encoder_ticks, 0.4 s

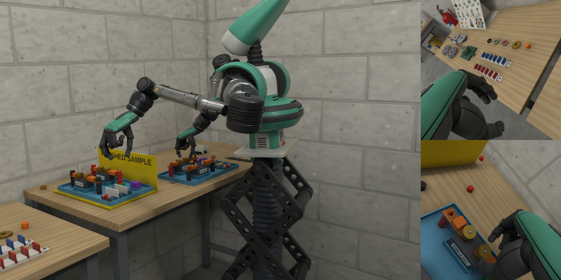R joints 113 30 -133 136 -145 68 -62, 362 -56 83, 5 0 -100, 99 10 5, 20, tips 15 23 124, 15 71 125, 6 44 74, -10 40 66, -22 39 60. L joints 108 120 -96 134 58 -81 59, 312 499 224, 0 0 -100, -71 -71 0, 36, tips 15 -21 125, 23 -72 126, 7 -72 126, -10 -40 66, -22 -39 59. Torso joints 322. Base. Camera -405 1478 502, 38 -90 -20, -92 -38 -3
3332,2389,536,3591,400,2821,1346,20,15,23,124,15,71,125,6,44,74,-10,40,66,-22,39,60,3278,3416,958,3577,2710,1124,2718,36,15,-21,125,23,-72,126,7,-72,126,-10,-40,66,-22,-39,59,322,0,0,2048

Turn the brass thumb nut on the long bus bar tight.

3310,2380,521,3576,369,2815,1360,19,15,23,124,14,71,125,6,44,75,-10,40,66,-21,39,60,3276,3416,954,3576,2707,1128,2720,36,15,-21,125,23,-72,126,7,-73,126,-10,-40,65,-22,-39,60,324,0,0,2048
